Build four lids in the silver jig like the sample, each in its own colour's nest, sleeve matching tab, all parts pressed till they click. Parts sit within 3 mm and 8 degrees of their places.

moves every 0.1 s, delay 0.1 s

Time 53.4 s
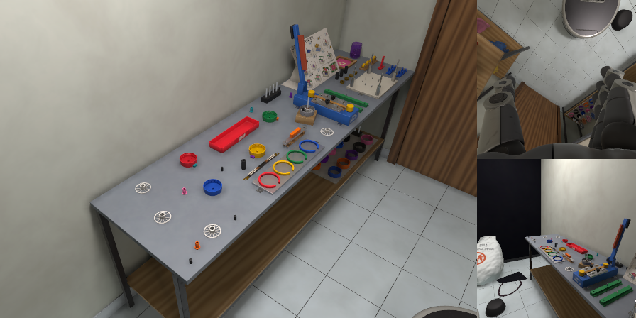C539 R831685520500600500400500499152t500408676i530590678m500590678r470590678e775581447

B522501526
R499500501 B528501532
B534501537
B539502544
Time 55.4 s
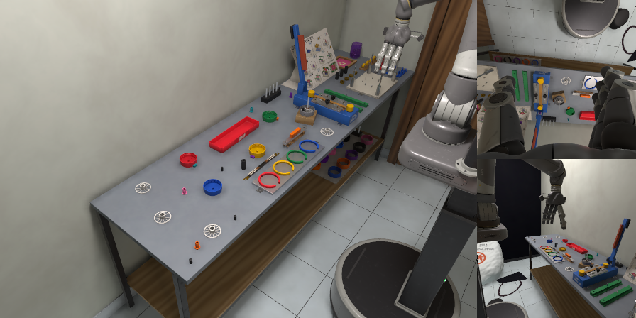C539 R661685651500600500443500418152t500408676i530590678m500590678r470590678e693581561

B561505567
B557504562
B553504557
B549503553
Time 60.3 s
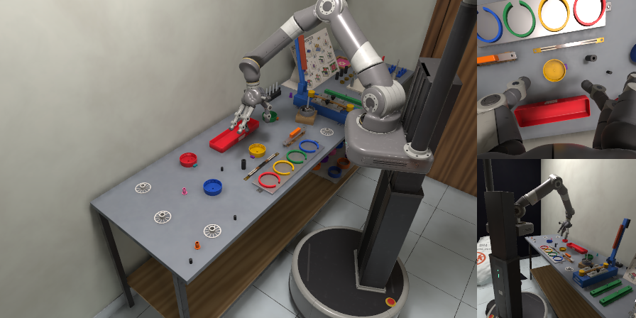C539 R517752618512598482419499441099t500437676i530625657m500560678r470625657e581619616

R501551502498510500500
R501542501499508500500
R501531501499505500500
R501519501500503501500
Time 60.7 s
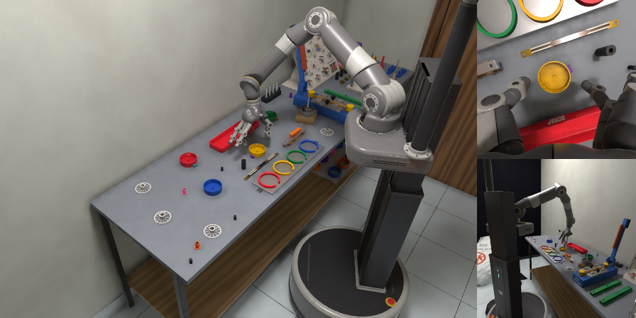C539 R517770618511597478413499451099t500437676i530625657m500560678r470625657e576629620

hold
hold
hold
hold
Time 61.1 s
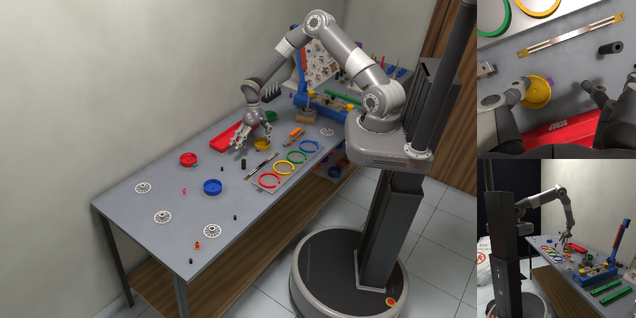C539 R517773619510597478412498453099t500437676i530625657m500560678r470625657e575632622

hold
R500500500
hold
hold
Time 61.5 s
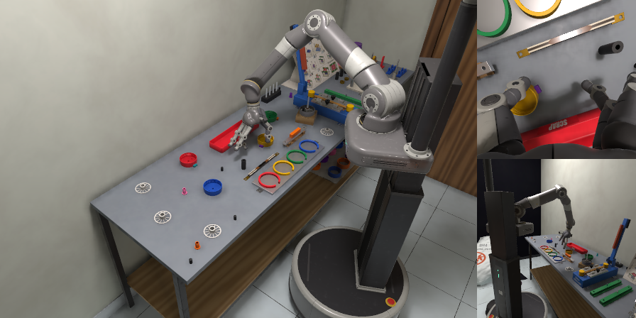C539 R517773619510597478412498453099t500437676i530625657m500560678r470625657e576632622

R502492503
R504486507
R510487518
R516493528
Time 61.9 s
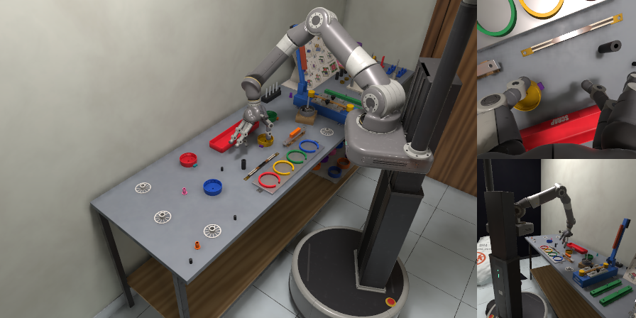C539 R519768623510597478412498453099t500437676i530625657m500560678r470625657e579629622

R518500532
R517506529
R511512518
R505514508
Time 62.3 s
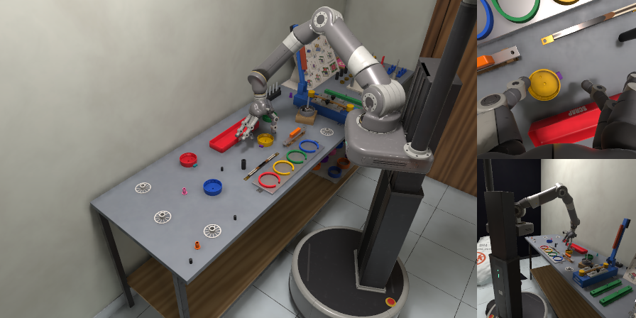C539 R526771635510597478412498453099t500437676i530625657m500560678r470625657e583632627

R502509503
hold
R500500500500499500500
hold
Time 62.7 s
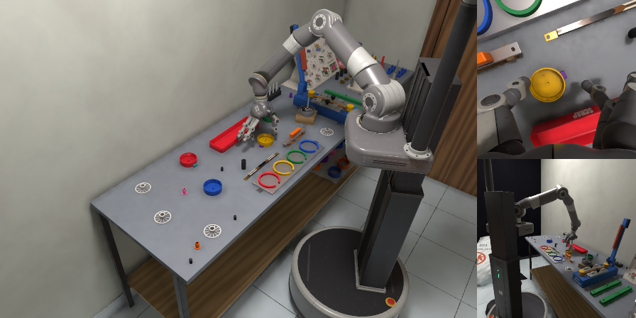C539 R527773635510597478412498452099t500437676i530625657m500560678r470625657e583634627

hold
hold
hold
R501501506494495496500
R503501512487490492500
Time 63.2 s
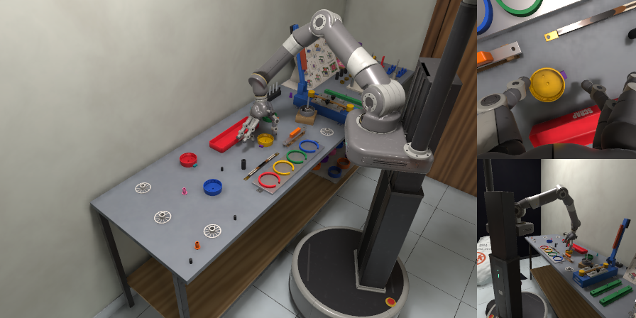C539 R527773635511597477413498451099t500437676i530625657m500560678r470625657e582636628

R504502515485488490500
R504502513486489490500
R501501506491493493500
hold
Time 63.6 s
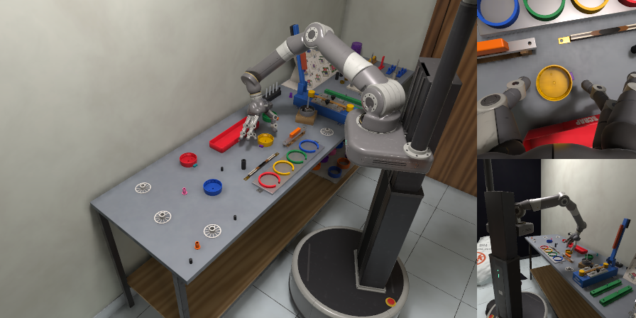C539 R528773641529587461422498438099t500437676i530625657m500560678r470625657e575652630

R501500500
hold
hold
hold
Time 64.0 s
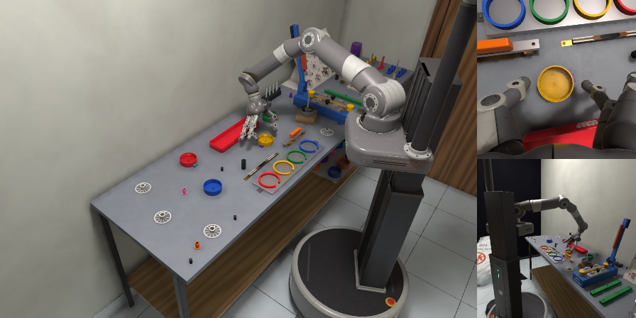C539 R529773641530587460422498437099t500437676i530625657m500560678r470625657e575653630

hold
R499507499t500504500m500496500
R497514498t500505500m500495500
R498515498
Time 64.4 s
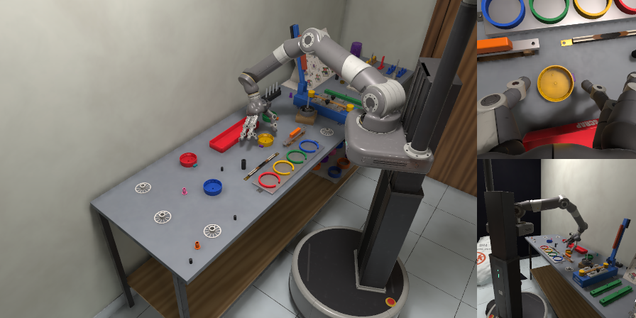C539 R528775641530587460422498437097t500438676i530625657m500559678r470625657e574655629

R499511499t500503500m500495500
R500507500t500502500m500495500
Rt500502500m500495500
Rt500503500m500495500
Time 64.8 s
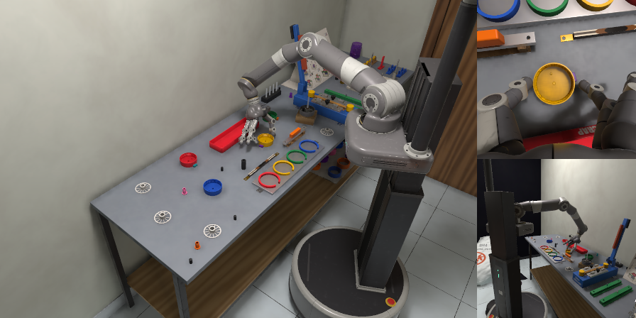C539 R528780641531586460422499437088t500442676i530625657m500553678r470625657e573658630

R500500500t500503500m500495500
Rt500505500m500495500
Rt500505500m500495500
Rt500501500m500499500
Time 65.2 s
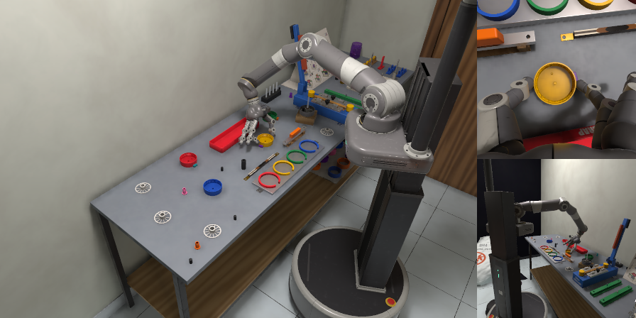C539 R528780641530587460422498437080t500445676i530625657m500548678r470625657e573658630

Rt500503500i500497502m500493499r500497502
Rt500507500i500493506m500488499r500493506
Rt500509500i500493506m500485498r500493506
R500498500i500492506m500487498r500492506
R500491500500499500500t500511499i500492506m500486498r500492506e504494501
R500482498500496500500i500492506r500492506
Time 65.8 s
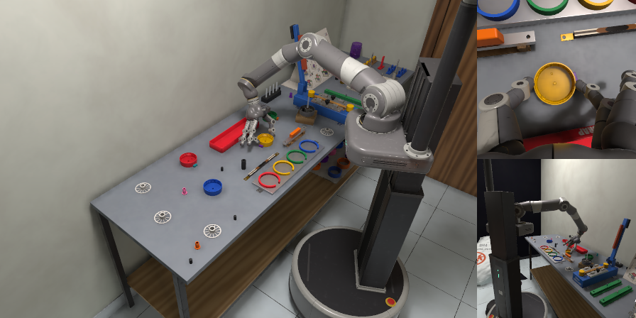C539 R528779641531587460422499437077t500446676i530616664m500546678r470616664e574657630

R502474491500488500500i500492505r500492505
R504472482500480500500i500492505r500492505
R508476469500475500500i500492505m500486498r500492505
R512484458500472499500i500492505r500492505
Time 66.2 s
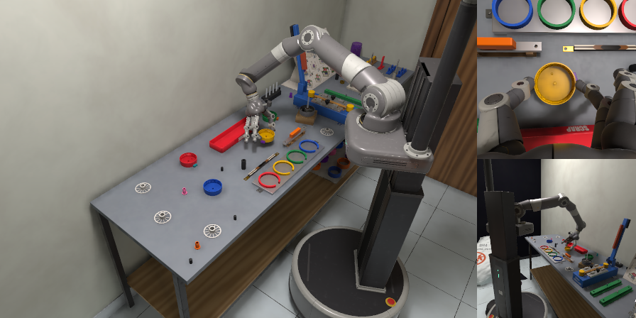C539 R529768635538587468438498421076t500447676i530607670m500546678r470607670e573643625

R513491453500470499500i500492505r500492505
R513496452500470499500e491476480
R514499452500471499500
R515499452499471500500
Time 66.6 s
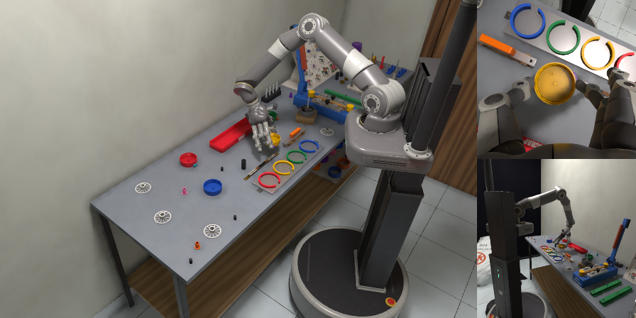C539 R536765615549587489480499402076t500447676i530599675m500546678r470599675e568631616

R515500452499471500500
R515502452500471499500
R514505454500472499500
R513508459500475500500e483496477
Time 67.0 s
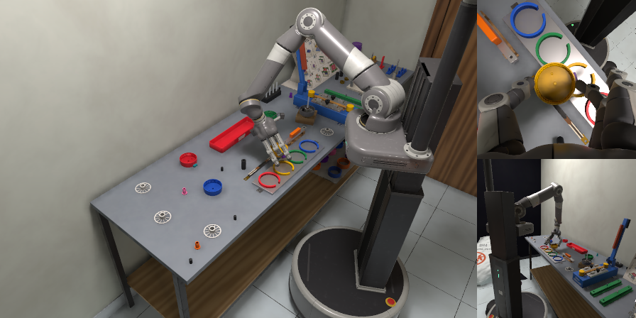C539 R543766594549586511525499403076t500447676i530598676m500546678r470598676e561625603

R509513473500481500500
R505516487499487500500
R501511495499494500500
hold
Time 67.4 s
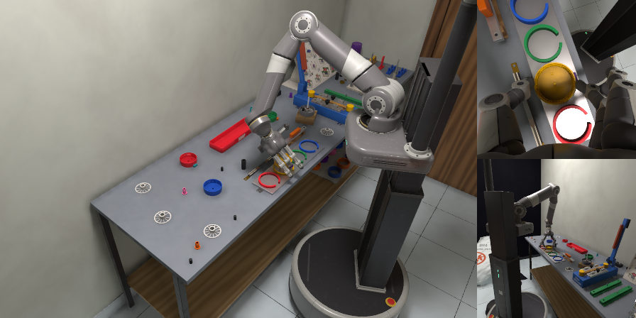C539 R546771585544587523549499413076t500447676i530598676m500546678r470598676e556626598

hold
hold
hold
hold
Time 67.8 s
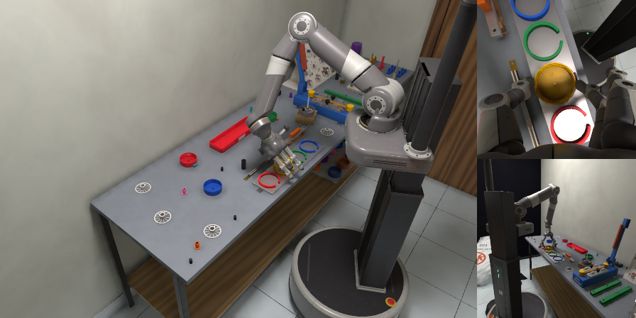C539 R546772584544587524550498413076t500447676i530598676m500546678r470598676e556627598

hold
R502502499
R503504497
R502503497500499500500
R501502499
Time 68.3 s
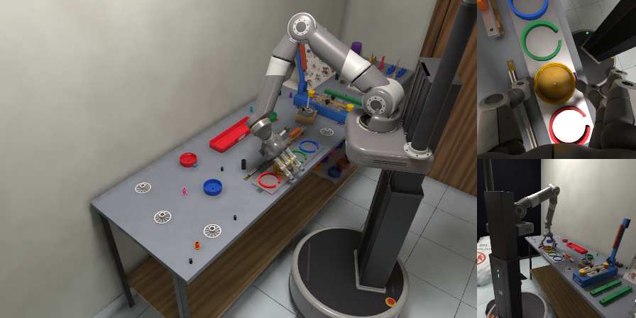C539 R547773583544587524550498413076t500447676i530598676m500546678r470598676e555628598

R500505500
R500508500
R500508500
R500507500
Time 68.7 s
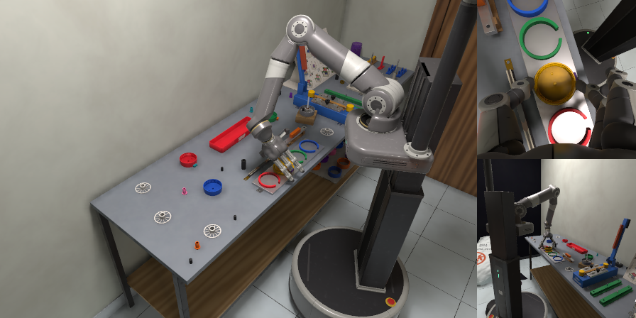C539 R547776583544587524550498414076t500447676i530598676m500546678r470598676e554630598

R500504500
hold
hold
hold
Rt500505500m500493500
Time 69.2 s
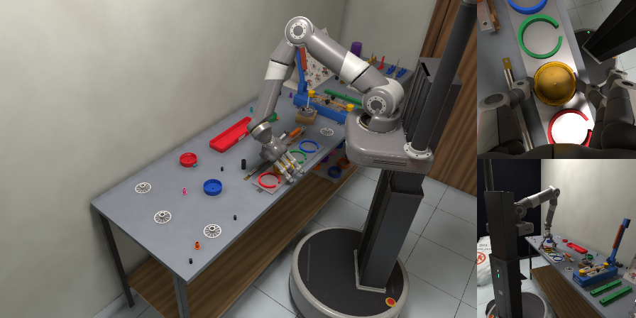C539 R547777583544587524550498414076t500447676i530598676m500546678r470598676e553631598

Rt500499500m500499500
Rt500498500m500501500
Rt500497500m500502500
Rt500497500m500503500
Rt500492500i500508496m500510500r500508496
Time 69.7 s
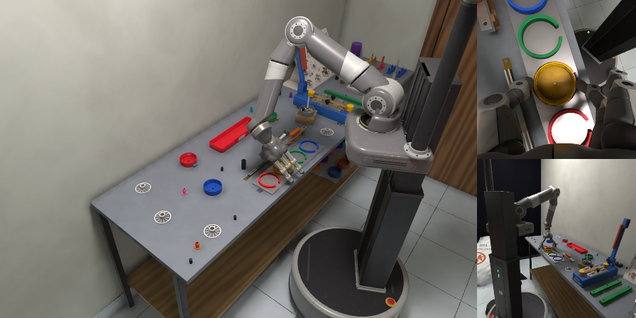C539 R547777583544587524550498414082t500444676i530598676m500549678r470598676e553631598

Rt500491500i500515491m500513500r500515491
Rt500495500i500518488m500510500r500518488
hold
Ri500510492r500510492
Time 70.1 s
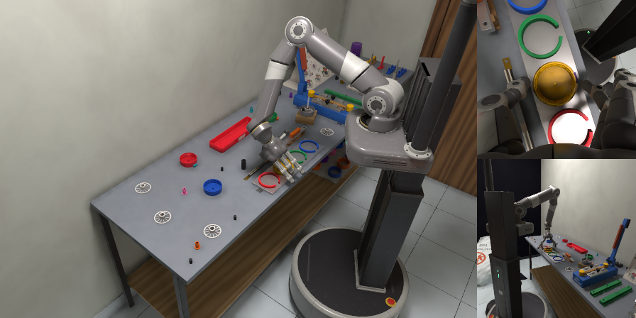C539 R547777583544587524550498414100t500437676i530613667m500560678r470613667e553631598

R500496500i500509492r500509492
R500491500i500507494r500507494
R497485499500501500500i500505496r500505496
R492481497499503501500
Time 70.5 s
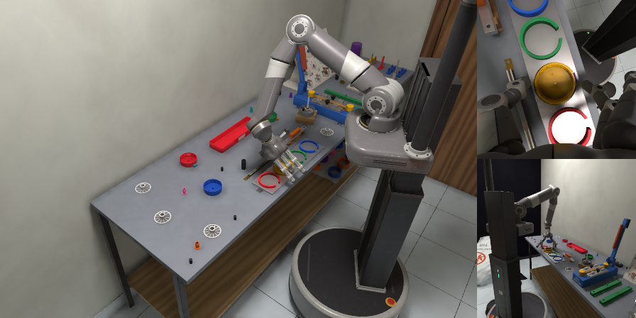C539 R546773583544587524550499413100t500438676i530624658m500561678r470624658e555628598

R481482493498507503500
R467487488498511505500e505499505
R456493484497514507500e500506505
R452497482496515508500e496509503
